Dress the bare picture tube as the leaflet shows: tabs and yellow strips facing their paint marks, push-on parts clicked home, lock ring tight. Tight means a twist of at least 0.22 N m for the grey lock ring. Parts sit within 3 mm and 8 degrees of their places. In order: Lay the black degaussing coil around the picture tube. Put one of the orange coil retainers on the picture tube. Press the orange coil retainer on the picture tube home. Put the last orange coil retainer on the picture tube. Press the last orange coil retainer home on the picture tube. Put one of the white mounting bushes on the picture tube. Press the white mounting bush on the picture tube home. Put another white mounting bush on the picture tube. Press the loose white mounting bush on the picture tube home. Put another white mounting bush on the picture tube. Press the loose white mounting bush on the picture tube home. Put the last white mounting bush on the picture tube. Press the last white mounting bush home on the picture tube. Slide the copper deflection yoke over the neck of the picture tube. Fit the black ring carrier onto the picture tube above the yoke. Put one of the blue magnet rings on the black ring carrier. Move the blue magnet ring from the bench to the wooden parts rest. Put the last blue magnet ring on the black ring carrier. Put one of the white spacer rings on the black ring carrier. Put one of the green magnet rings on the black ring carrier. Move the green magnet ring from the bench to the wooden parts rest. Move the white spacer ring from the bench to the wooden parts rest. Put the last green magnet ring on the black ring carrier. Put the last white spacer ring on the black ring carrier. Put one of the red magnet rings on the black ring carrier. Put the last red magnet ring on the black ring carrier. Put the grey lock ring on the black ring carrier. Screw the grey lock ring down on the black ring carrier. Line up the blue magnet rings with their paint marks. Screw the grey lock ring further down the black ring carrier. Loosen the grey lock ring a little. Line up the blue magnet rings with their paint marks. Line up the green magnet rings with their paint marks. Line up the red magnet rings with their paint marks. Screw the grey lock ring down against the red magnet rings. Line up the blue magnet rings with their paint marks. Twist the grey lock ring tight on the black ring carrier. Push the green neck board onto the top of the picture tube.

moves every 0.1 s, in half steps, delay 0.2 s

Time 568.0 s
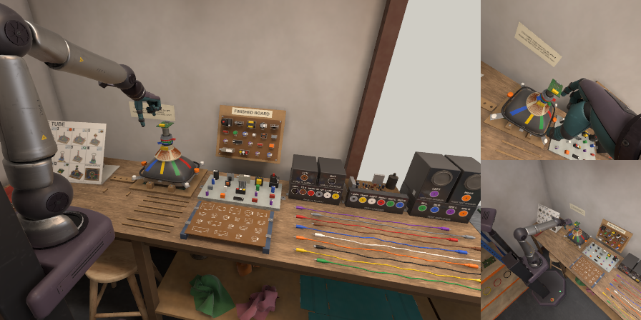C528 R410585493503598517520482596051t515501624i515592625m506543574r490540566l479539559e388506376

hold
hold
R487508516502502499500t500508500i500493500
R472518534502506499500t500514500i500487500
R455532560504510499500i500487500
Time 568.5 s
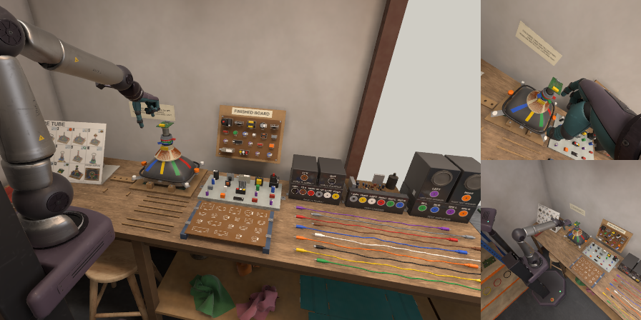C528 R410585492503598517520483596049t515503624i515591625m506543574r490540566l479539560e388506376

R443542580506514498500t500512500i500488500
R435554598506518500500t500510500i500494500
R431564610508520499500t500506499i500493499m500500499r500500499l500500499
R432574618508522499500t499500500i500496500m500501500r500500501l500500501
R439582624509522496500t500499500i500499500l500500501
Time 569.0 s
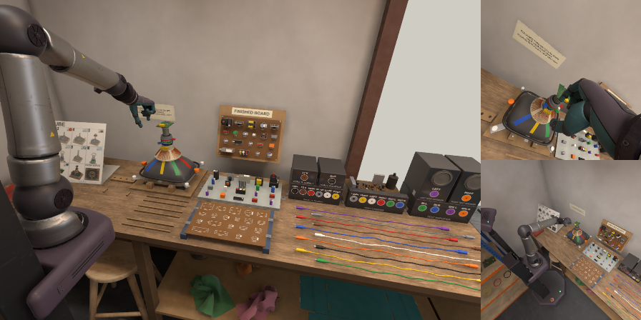C528 R400594508506598519529480594023t515521624i515574625m506543574r490540566l479539559e388509393

R448590627509522496500t501511498i501489498m500500499r500500499l500500499
R462596628509524496500t500503500i500499500m500499500r500500499l500500499
R482604625509524496500t501509499i501491499m500500499
R499608620509524496500t499496501i499505501m500500501r500500501l500500501e435612632
R522614612509524496500e451622624
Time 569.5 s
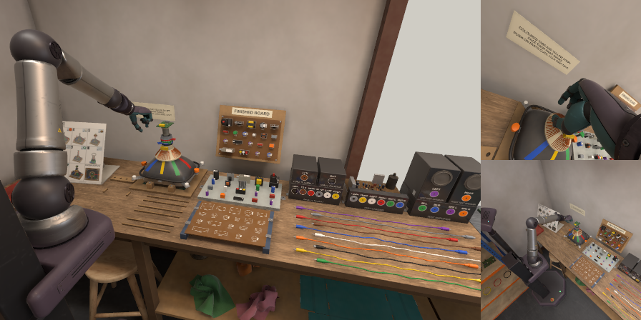C528 R391612534511597522542475587014t516526623i516568625m506543574r490540565l479539559e374522422

R540614603509524496500t499495501i499505501e469628615
R557614592509524495500
R568610583509522495500
R574604570507522495500
R576594558507520497500
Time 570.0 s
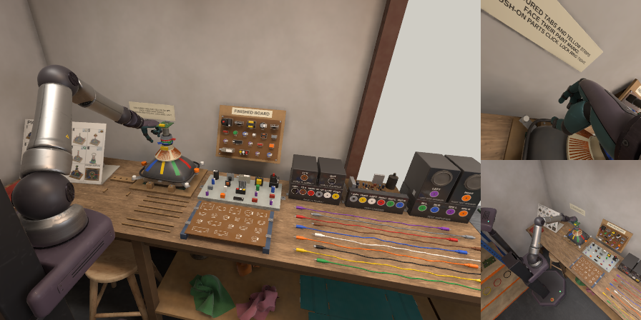C528 R397635555518595525554470578020t515522624i515571625m506543574r490540566l478539560e368547444

R572580543506518498500
R561564530
R543540518504508499500
hold
hold
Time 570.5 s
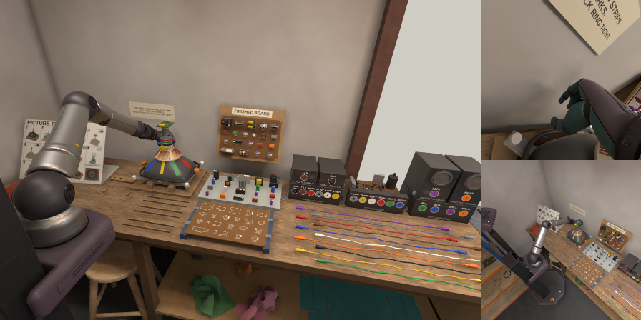C528 R410651564522594525562466571020t515522624i515571625m506543574r490540566l478539560e372565454

hold
hold
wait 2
R499512498
R499524498
R499532498
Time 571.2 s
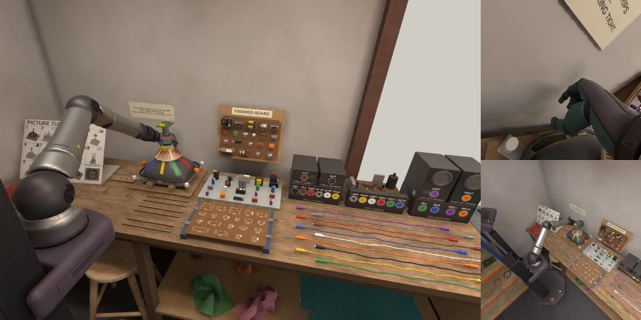C528 R412651565523594526562465570020t515522624i515571625m506543574r490540566l478539560e372567455

R501528497
R501522497
R501516497
R500510496
R501506491
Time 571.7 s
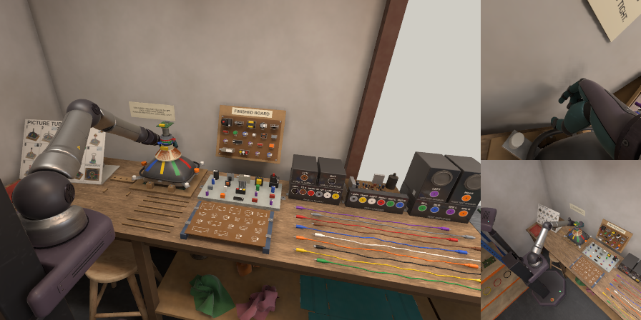C528 R411657565523594526562465570020t515522624i515571625m506543574r490540566l478539560e371571456

R499500487
R501498487
R499498487
R500498489
hold
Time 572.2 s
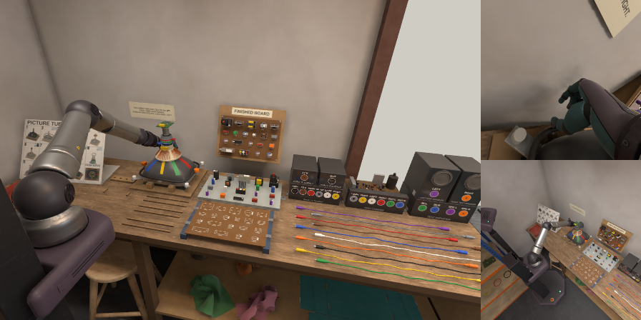C528 R411658563523594526562465570020t515522624i515571625m506543574r490540566l478539560e369570456

hold
hold
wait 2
R502498506
R505496513
R505486513
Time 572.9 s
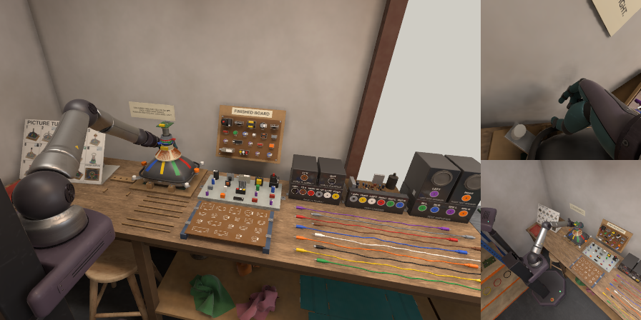C528 R411658562523594526562465570020t515523624i515571625m506543574r490540566l478539560e369570455

R505470507
R503454501
R498442494
R481440477499496503500e502442482
R460442458495490504500
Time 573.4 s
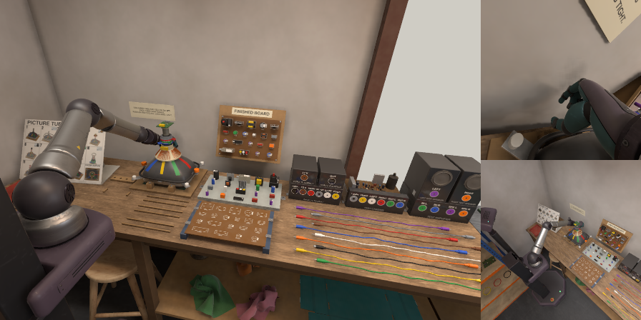C528 R411654565523594526562465570020t515522624i515571625m506543574r490540566l478539560e371567455

R435446433488480509500
R420452411480470514500
R411460393469462520500
R412466377463458527500
R415470368469456525500
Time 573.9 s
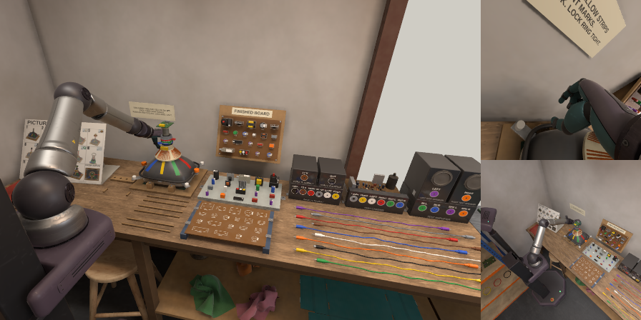C528 R401643554516596522555473579020t515522624i515571625m506543574r490540566l478539560e371548446

R423474361480456521500
R440484360494460513500
R460496363504464509500
R488506374507470506500
R510512387510474503500
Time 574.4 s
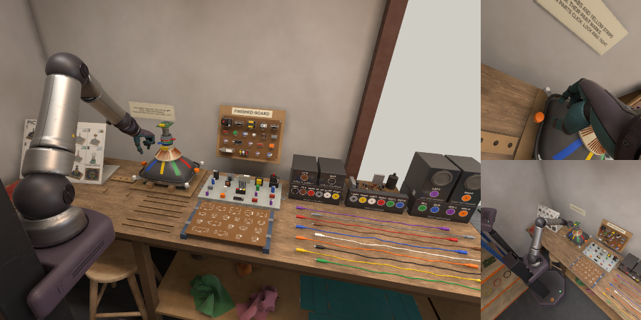C528 R385639528498600509533492594020t515522624i515571625m506543574r490540566l478539560e377528430

R528512399511478502500e398504464
R551514405515478499500e419518484
R581518404520476497500e454526509
R610528406523472493500e489542543
R631534411525470492500e526554573
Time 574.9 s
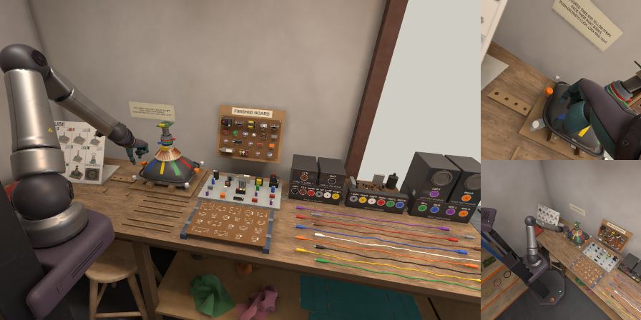C528 R387641507495599516516485598020t515522624i515571625m506543574r490540566l478539560e358528424

R644538423525468492500e566568599
R652540433521468494500e598580610
R652540443518468495500e622586605
R647540454513470495500e633586590
R632536464507474497500e627576567
